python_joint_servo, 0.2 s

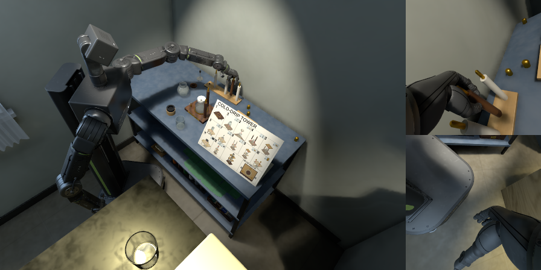R joints -33 28 -31 57 28 -15 17, -48 -298 439, -62 8 -78, 78 0 -62, 81, tips 13 -10 103, 18 89 104, 3 90 105, -11 90 102, -24 88 86. L joints 87 53 -105 49 86 -34 21, 673 509 918, 10 3 -99, -95 -28 -11, 13, tips 12 -26 104, 21 -51 106, 5 -52 105, -8 -33 51, -17 -33 46. Torso joints 711. Base. Camera 559 -795 1952, -3 63 -78, 99 10 4
right.servo_j([-0.582, 0.495, -0.542, 0.996, 0.494, -0.257, 0.291])
right.gripper.move(0.081)
right.move_thumb(0.013, -0.010, 0.103)
right.move_index(0.018, 0.089, 0.104)
right.move_middle(0.003, 0.090, 0.105)
right.move_ring(-0.011, 0.090, 0.102)
right.move_little(-0.024, 0.088, 0.086)
left.servo_j([1.520, 0.921, -1.839, 0.861, 1.499, -0.588, 0.362])
left.gripper.move(0.013)
left.move_thumb(0.012, -0.026, 0.104)
left.move_index(0.021, -0.051, 0.106)
left.move_middle(0.005, -0.052, 0.105)
left.move_ring(-0.008, -0.033, 0.051)
left.move_little(-0.017, -0.033, 0.046)
torso.move(0.711)
base.move(0.000, 0.000, 0.000)

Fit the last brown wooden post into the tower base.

right.servo_j([-0.582, 0.494, -0.541, 0.996, 0.493, -0.256, 0.291])
left.servo_j([1.622, 1.088, -1.856, 1.147, 1.383, -0.652, 0.451])
left.gripper.move(0.000)
left.move_thumb(0.014, -0.038, 0.101)
left.move_index(0.019, -0.045, 0.104)
left.move_middle(0.005, -0.046, 0.103)
left.move_ring(-0.008, -0.033, 0.050)
left.move_little(-0.017, -0.033, 0.045)
